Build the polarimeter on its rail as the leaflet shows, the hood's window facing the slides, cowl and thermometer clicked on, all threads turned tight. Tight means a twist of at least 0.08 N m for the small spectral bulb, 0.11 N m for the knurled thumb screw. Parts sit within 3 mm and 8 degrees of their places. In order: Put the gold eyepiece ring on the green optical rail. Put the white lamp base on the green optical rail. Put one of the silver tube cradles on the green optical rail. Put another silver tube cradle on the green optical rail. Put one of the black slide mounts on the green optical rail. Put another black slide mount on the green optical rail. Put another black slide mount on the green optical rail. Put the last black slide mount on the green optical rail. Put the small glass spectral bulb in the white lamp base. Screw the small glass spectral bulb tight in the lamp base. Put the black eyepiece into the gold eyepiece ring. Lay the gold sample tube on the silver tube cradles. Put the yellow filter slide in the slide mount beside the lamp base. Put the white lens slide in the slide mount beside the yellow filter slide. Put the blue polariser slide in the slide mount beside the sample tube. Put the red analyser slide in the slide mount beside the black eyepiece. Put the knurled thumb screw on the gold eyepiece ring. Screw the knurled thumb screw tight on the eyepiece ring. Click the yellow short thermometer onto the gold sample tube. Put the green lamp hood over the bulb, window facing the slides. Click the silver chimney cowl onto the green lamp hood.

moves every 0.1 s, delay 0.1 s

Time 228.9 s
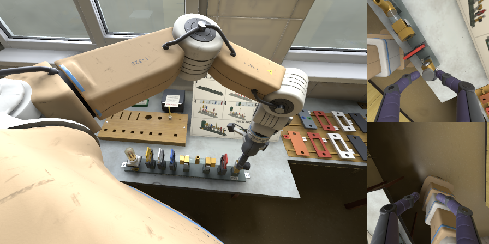C550 R603612223499600499461499408035t500474646i500525647e622522178 L550630310500600499540501592033t500525646i500476647e502538323 E541550

L498499500500443500500
L498499500500443501500e502503499
L498498500500443501500e502497497
L499498499500443500500
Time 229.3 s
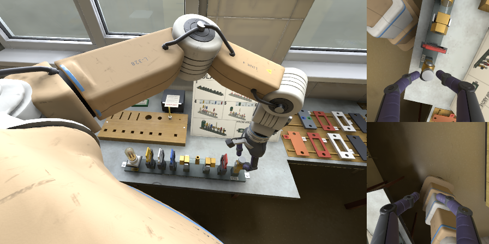C550 R603612223499600499461499408035t500474646i500525647e622522178 L550630310500600499450501587033t500525646i500476647e502538323 E541550

L499499499500442500500e500502499
L498500500500447501500e503499497
L498498500500466500500
L498498499500487500500
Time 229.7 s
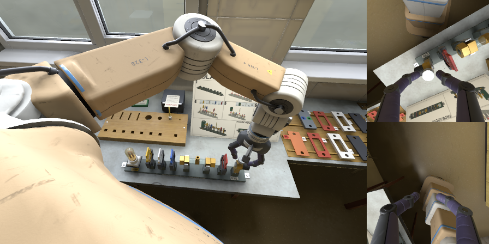C550 R603612223499600499461499408035t500474646i500525647e622522178 L550630310500600499410501545033t500525646i500476647e502538323 E541550

hold
hold
Lt500494500i500506500
hold
Lt500494500i500506500
